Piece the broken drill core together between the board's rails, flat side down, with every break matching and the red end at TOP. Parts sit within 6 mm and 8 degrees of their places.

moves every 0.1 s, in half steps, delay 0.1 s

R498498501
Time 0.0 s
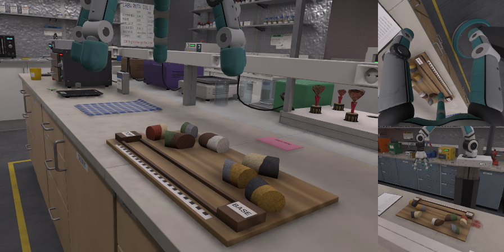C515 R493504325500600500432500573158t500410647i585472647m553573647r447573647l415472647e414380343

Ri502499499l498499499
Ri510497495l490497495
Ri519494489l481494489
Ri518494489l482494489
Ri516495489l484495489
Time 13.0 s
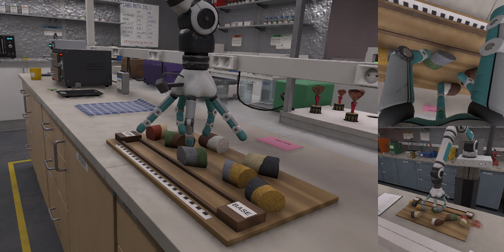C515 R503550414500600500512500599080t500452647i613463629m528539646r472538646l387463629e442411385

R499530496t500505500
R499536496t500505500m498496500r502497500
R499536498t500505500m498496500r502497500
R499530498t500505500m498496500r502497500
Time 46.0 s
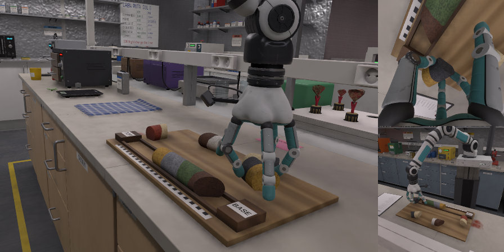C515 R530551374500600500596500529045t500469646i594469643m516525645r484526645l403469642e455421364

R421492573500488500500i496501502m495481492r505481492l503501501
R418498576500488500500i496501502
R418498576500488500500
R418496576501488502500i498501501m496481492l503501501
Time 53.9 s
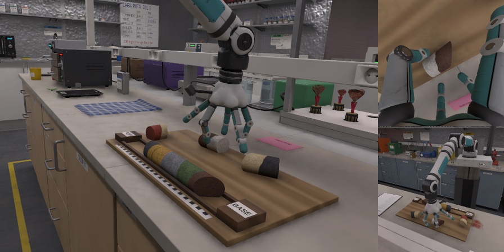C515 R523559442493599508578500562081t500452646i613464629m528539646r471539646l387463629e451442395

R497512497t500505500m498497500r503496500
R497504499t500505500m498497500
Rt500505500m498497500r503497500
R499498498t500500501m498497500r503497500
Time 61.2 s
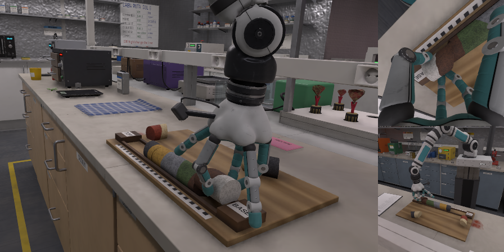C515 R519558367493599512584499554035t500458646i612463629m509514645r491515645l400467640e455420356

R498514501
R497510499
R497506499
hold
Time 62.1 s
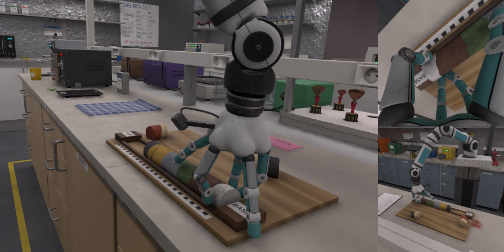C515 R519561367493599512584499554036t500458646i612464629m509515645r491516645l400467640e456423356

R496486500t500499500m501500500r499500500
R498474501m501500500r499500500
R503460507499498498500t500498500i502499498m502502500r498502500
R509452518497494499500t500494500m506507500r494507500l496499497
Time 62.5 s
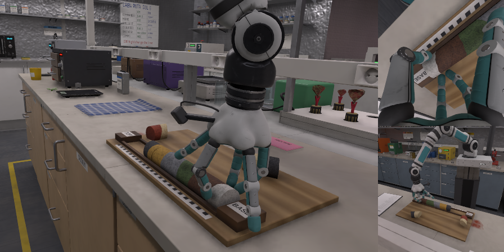C515 R519558367493599512584499554038t500456646i611464631m510516646r490516645l400467640e455421356

R522456539497488497500t500490500m511513501r489513501l493498495
R536468557495482498500t500488500i501500499m514518501r486518501l490497492
R547482574494476496500t500490500i499500501m513518501r486517501l493498494
R555494583493472494500t500495500m509512500l494498495
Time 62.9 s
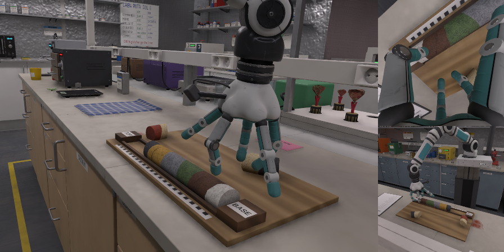C515 R525550377494599508578500563069t500445646i613463629m521529646r479530646l393465635e454418361

R557500587493472494500t500499500l496499496
R554498586493474494500t500502500r498503500l496499497
R549498579495474493500m501501500
R545498570497476493500t500503500
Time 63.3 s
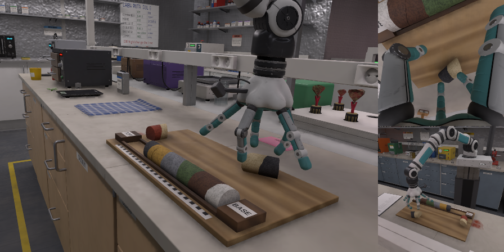C515 R538550396497600502563501577085t500443646i613463629m528538646r472538646l388464630e457429372

R533498549498484494500t500503500
R519496531499490496500t500503500
R508498514t500503500
Rt500503500
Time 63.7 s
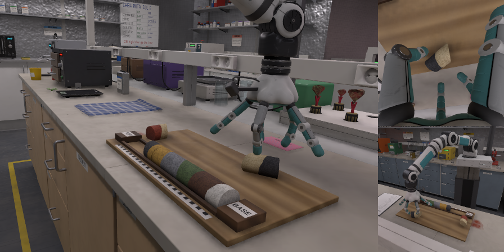C515 R544550406500600500554500584083t500446646i613463629m528538646r472539646l387464629e458439378

R497498499t500503500
Rt500503500
Rt500503500
hold
hold
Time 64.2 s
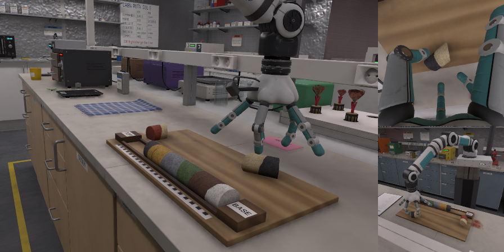C515 R544550406500600500554500584080t500451647i613463629m528538646r472539646l387464629e458440378

Rt500501500
R497500499t500502500m499499500r501499500
R497508499t500505500m497496500r503496500
R497518497499498498500t500505500
R497530497t500505500m497496500r503496500
R497536499t500505500m497496500r503496500
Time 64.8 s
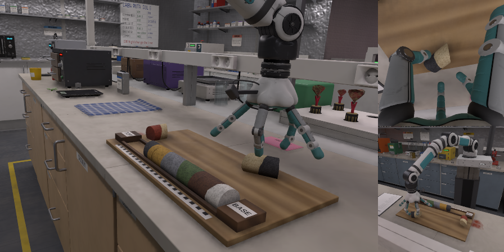C515 R544552405500600500554500584073t500455647i613463629m526536646r474536646l387464629e458441378

R497534499t500505500m497496500r503496500
R497528499t500505500m497496500r503496500
R497520499t500505500m497496500r503496500
R497512499t500505500m497496500r503496500
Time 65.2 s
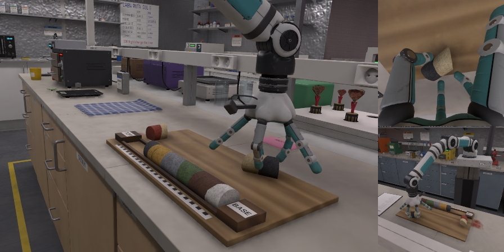C515 R544560405500600500554500584062t500461647i613463629m523531646r477532646l387464629e459446379

Rt500505500m497496500r503496500
R497500499t500505500m497496500r503496500
Rt500499500m497496500r503496500
Rm497496500r499500500
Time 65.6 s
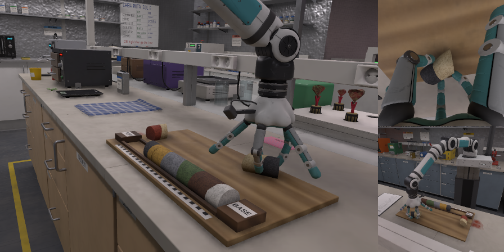C515 R544561405500600500554500584053t500466647i613463629m520528646r480528647l387464629e459448379

Rt500501500m501500500r500499500
Rt500512496i499501501m496494497r505493497l502500502
Rt500521492i496502504m492488494r510487494l505502505
Rt500525488i493503506m488483490r513482490l506502505
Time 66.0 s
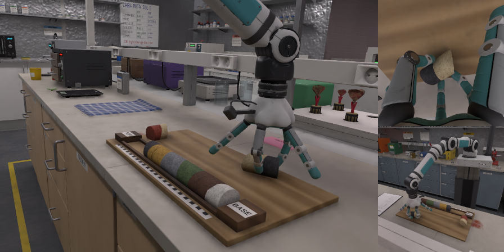C515 R544562405500600500554500584048t500467647i612464630m518525646r481527646l388464630e459448379

Ri494502505l507502506
Ri494502505m489482490r508482491l506502505
Ri494502505m491481491r507482492l506502505
Ri494502505m492481491l506502504
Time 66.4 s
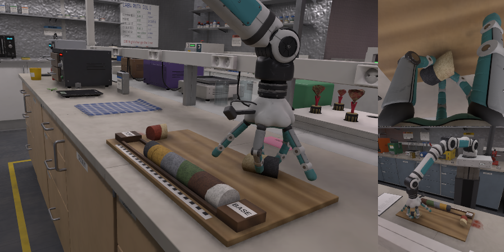C515 R544562405500600500554500584044t500469646i605466636m515525645r485526645l395466636e459448379

hold
hold
R497496497t500524488m493481491r506482492l504501502
Rl506502503
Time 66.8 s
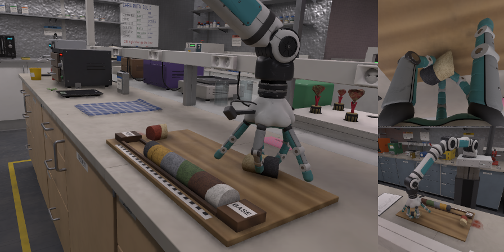C515 R544562405500600500554500584044t500469646i600468640m515525645r485525645l401468640e459448379

hold
Rm494480491r505482492l506502503
Rl506502503
hold
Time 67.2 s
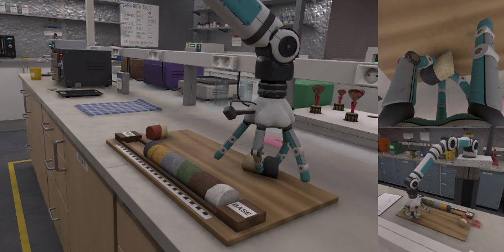C515 R544562405500600500554500584044t500468646i600468640m515525645r485525645l407470643e459447379

R497490499
R497478499m495480491
R494462502
R483450505500502500500r504482493
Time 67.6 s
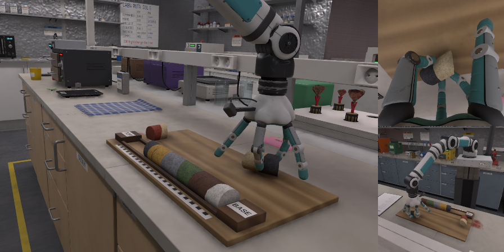C515 R544560405500600500554500584044t500468646i600468640m515524645r485525645l411471645e459446378

R462448513500506500500
R438458523500510500500
R418474531500516500500m496479491r503482493
R403488537501518502500
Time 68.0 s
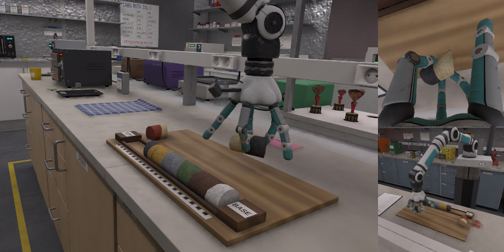C515 R534550409501600500558500581044t500468646i600468640m515524645r485525645l411471645e455432380

R395494540501520502500
R393496539500520500500
R393496539500520500500
R393496539499520503500
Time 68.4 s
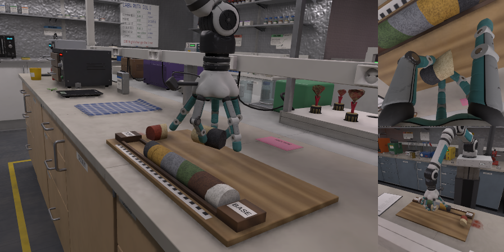C515 R512550417501600500570499571044t500468646i600468640m515524645r485525645l411471645e446417385

R395496540499520503500m497479491r502482493
R395496540501518502500
R398496537501518502500
R408498533501518502500
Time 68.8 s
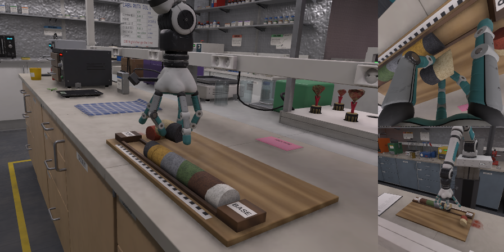C515 R489550426500600500580500561044t500468646i600468640m516524645r485525645l411471645e437408391

R426498525500514500500r501482493
R448496516500508500500
R471496509501504502500
hold
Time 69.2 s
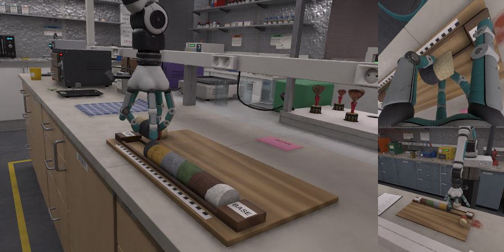C515 R475550431501600500585500553044t500468646i600468640m516524645r484525645l411471645e429403395

Rm498479492r500482494
hold
hold
hold
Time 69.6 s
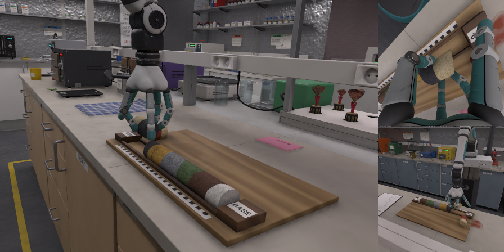C515 R475550432500600500585500553044t500468646i600468640m516524646r484525646l411471645e429403395

hold
R500498496
Rt501525487m499479491r499482494
hold
hold
Ri505498496m499482493
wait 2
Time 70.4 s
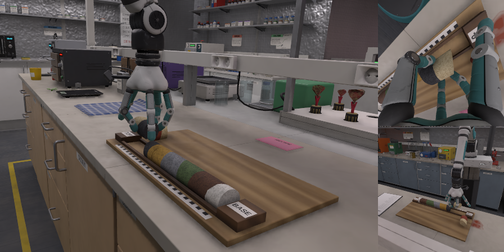C515 R475550431500600500585500553044t500468646i601467639m516524646r484525646l411471645e429403395

Ri505498496
hold
hold
Ri505499496
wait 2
Ri504498496l490497494
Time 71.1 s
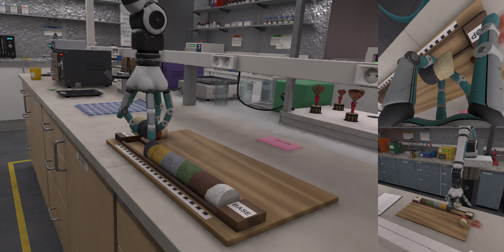C515 R475550431500600500585500553044t500468646i606466635m516524646r484525646l411471645e429403395

Ri504498496l489496493
Ri504498496l488496493
Ri505499496l489496492
Rl490497492
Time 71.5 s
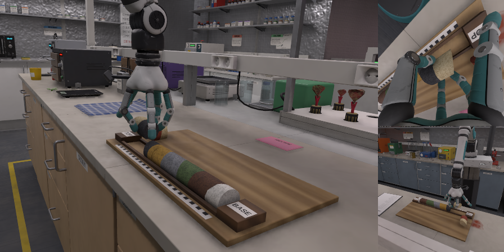C515 R475550431500600500585500553044t500468646i607465635m516524646r484525646l400468639e429403395

Rl491497493
Ri504499496l493498494
Ri504498496
hold
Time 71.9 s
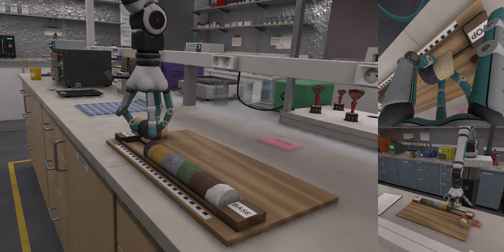C515 R475550431500600500585500553044t500468646i611464631m516524646r484525646l391464631e429403395

hold
R499506498499500498500
R497518499499500496500
R497528497497500497500
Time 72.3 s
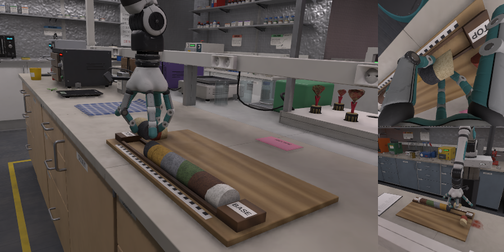C515 R475551431501600499585500553044t500468646i614463628m516524646r484525646l389464630e429404395

R499534496
R500532496
R502526495
R502516495
